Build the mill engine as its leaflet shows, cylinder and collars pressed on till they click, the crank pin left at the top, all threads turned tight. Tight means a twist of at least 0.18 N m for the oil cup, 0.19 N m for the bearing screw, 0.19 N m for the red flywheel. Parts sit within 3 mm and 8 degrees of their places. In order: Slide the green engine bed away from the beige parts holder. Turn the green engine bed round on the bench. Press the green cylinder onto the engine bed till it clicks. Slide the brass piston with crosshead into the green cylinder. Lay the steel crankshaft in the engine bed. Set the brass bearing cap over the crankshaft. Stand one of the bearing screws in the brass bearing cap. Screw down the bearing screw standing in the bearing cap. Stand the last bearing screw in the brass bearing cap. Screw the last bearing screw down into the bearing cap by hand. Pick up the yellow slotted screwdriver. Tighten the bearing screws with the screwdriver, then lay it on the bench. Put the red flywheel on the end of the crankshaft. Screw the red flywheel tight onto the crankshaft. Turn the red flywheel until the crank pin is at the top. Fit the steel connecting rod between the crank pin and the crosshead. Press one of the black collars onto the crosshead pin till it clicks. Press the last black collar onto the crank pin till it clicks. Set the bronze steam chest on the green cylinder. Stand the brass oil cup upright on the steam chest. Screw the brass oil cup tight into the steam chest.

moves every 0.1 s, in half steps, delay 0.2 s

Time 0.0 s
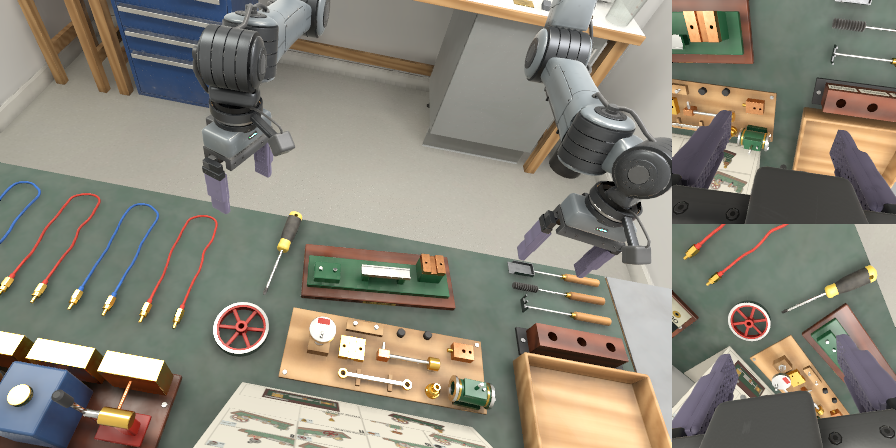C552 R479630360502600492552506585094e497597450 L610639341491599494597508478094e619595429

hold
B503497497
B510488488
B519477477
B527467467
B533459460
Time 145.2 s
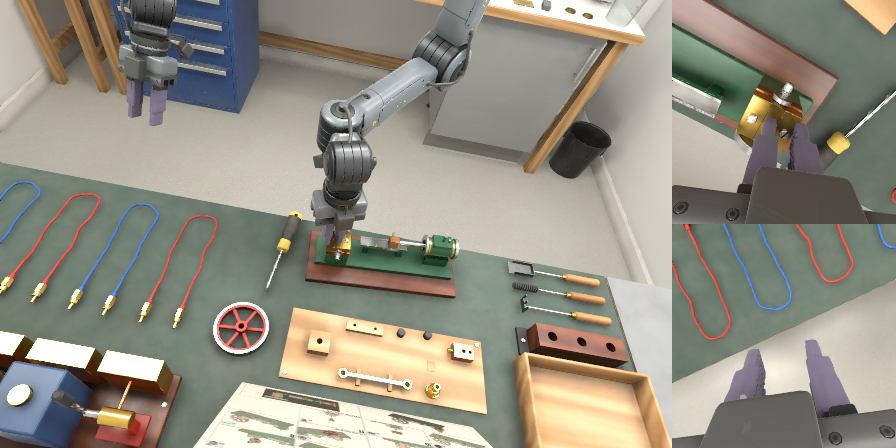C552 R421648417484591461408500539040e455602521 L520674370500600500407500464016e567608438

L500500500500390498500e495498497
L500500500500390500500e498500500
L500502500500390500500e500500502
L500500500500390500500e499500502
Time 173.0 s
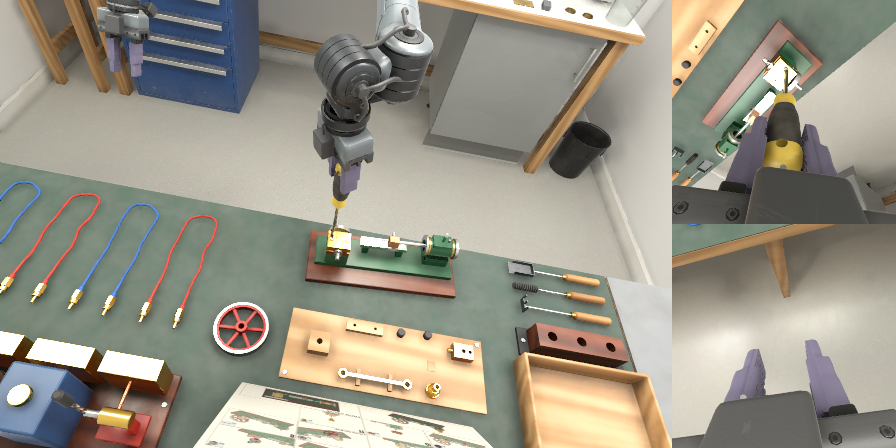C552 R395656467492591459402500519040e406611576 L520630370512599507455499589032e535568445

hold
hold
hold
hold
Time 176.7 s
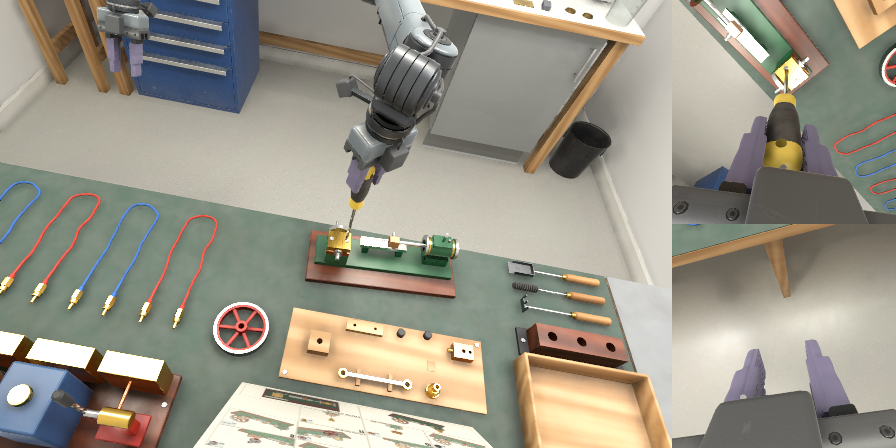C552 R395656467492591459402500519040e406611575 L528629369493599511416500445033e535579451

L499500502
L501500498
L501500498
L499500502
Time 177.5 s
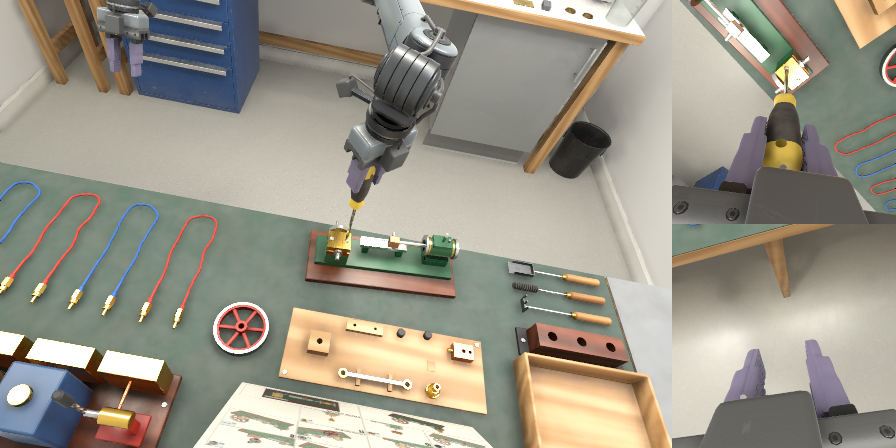C552 R395656467492591459402500519040e406611576 L528629369493599511416500445033e535580451

hold
L500504500
hold
L500508500
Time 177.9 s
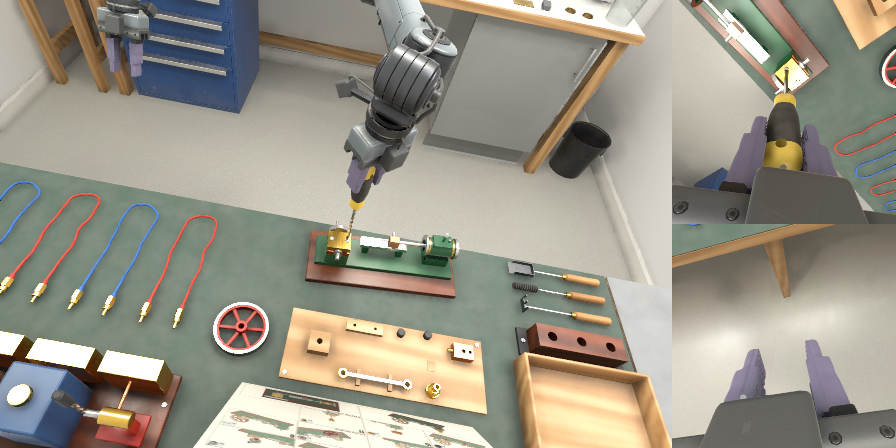C552 R395656467492591459402500519040e406611575 L528629369493599510416500445033e535580452

hold
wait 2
L500504502
L500500500
L500498500
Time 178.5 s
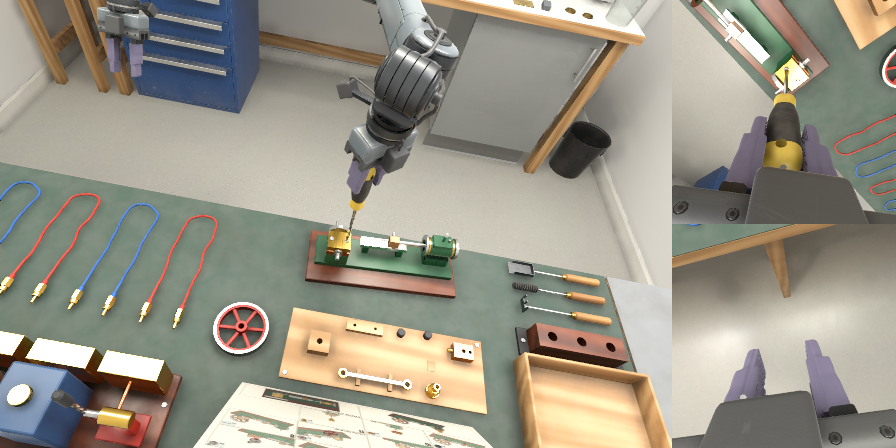C552 R395656467492591459402500519040e406610576 L529629369493599511417500445033e535579451

L500496500
hold
hold
L500500500
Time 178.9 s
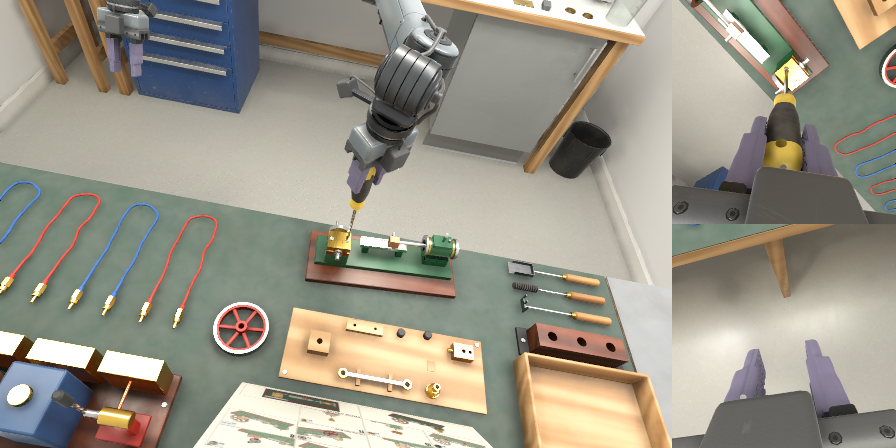C552 R395656467492591459402500518040e406611576 L529629369493599511416500445033e535579451

L498500500
L500502500
L503502497
L502500500
L499500502
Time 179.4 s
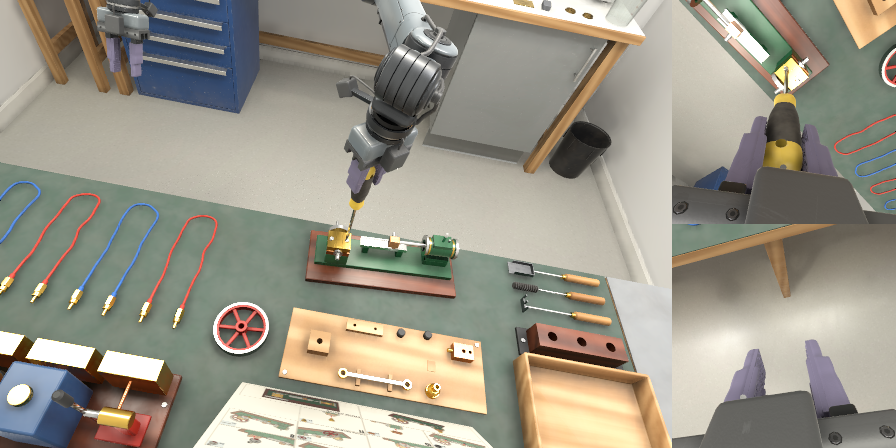C552 R395656467492591459402500519040e406611575 L528629369493599511416500445033e535579451

L500500500
L503500497
L502500500
L499500502
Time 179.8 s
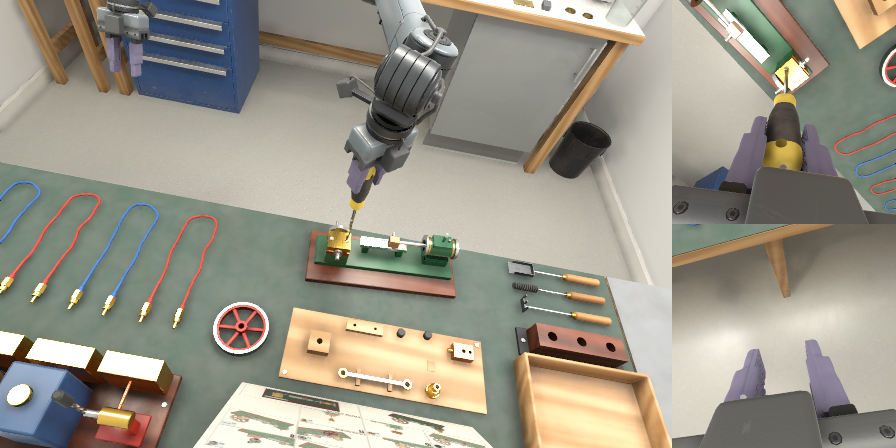C552 R395656467492591459402500519040e406611576 L529629369493599511416500445033e535579451

L498502500
L501502498
L500502500
L497502503
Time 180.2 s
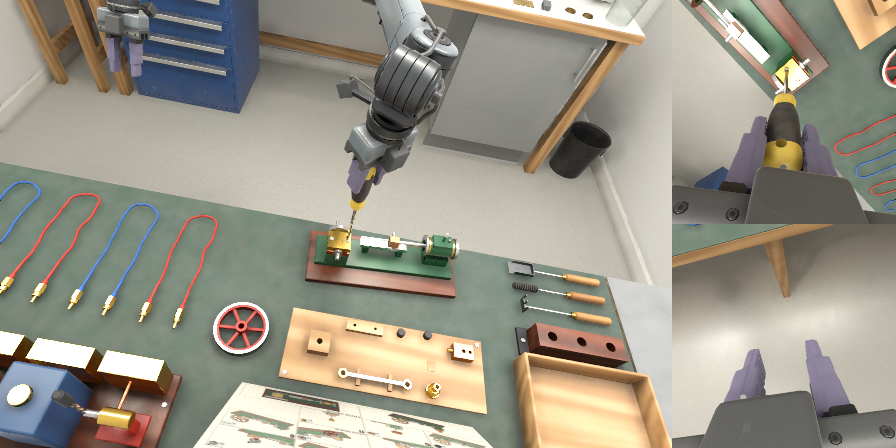C552 R395656467492591459402500519040e406611576 L529629369493599511416500445033e535579451

L499502502
L502504500
L501506498500500500500
L500508500
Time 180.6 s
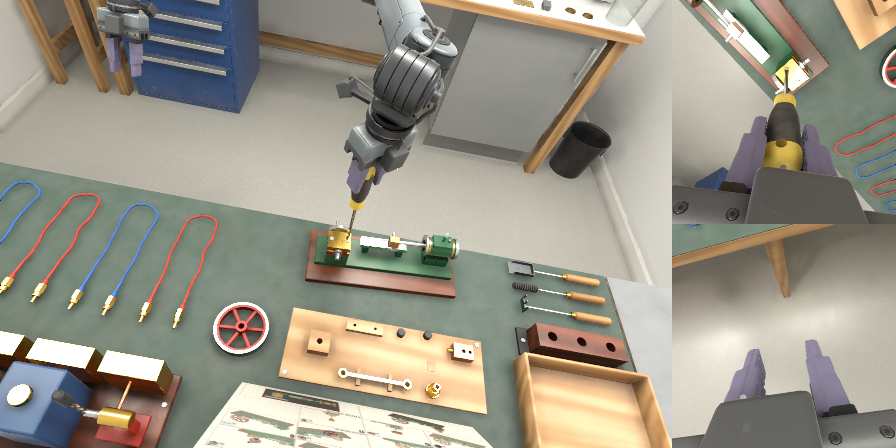C552 R395656467492591459402500519040e406611576 L529629369493599511416500445033e535580451

hold
L500510502
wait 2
L499504502
L499500504
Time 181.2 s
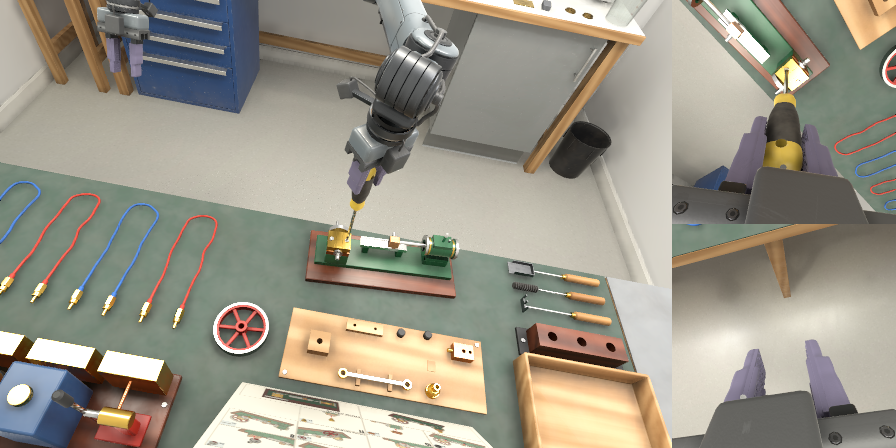C552 R395656467492591459402500519040e406610576 L529629369493599511417500445033e535579451

L499498502
L498496500
hold
L500498500
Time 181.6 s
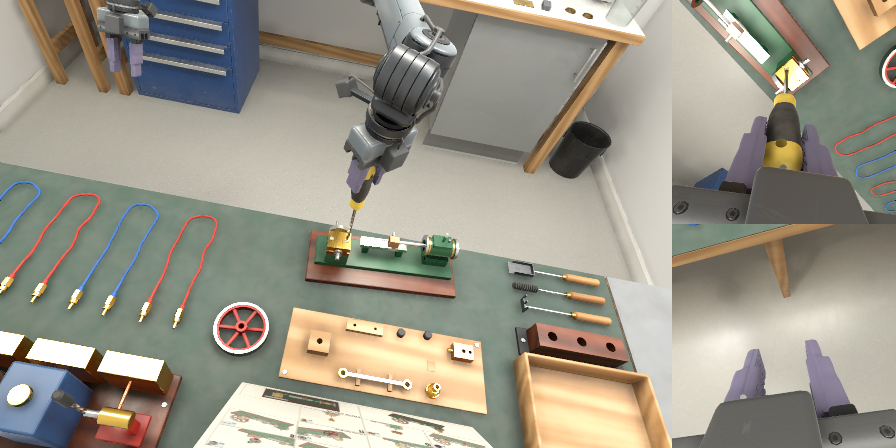C552 R395656467492591459402500518040e406611576 L528629369493599510416500445033e535580452

L500500502
L499502502
L500502498e503492495
L503500495
